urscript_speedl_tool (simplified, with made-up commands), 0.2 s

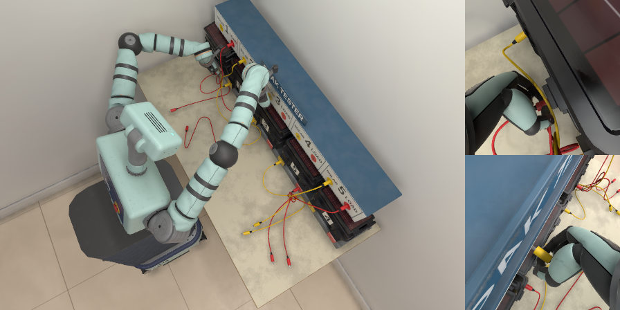R 144 1031 668, 2 79 62, 34 58 -74, 0, tips 14 35 91, 16 42 92, 5 39 51. L -44 1215 917, 57 78 -25, 49 -57 -65, 2, tips 14 -28 91, 15 -47 92, 5 -38 52. Base. Camera 1265, 2 93 38, 100 -2 0

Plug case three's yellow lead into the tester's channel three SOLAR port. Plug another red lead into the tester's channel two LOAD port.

right: speedl(in_tool([-0.001, 0.009, 0.005, 0.09, 0.08, -0.21]), a=5)
right: rq_move(255)
right: set_thumb([-0.005, -0.030, 0.027])
right: set_index([-0.005, 0.024, 0.027])
right: set_middle([0.000, -0.002, 0.011])
left: speedl(in_tool([0.000, 0.000, 0.000, 0.00, 0.00, 0.00]), a=5)
left: rq_move(255)
left: set_thumb([0.000, 0.000, 0.000])
left: set_index([0.000, 0.000, 0.000])
left: set_middle([0.000, 0.000, 0.000])
set_base([0.000, 0.000, 0.00])
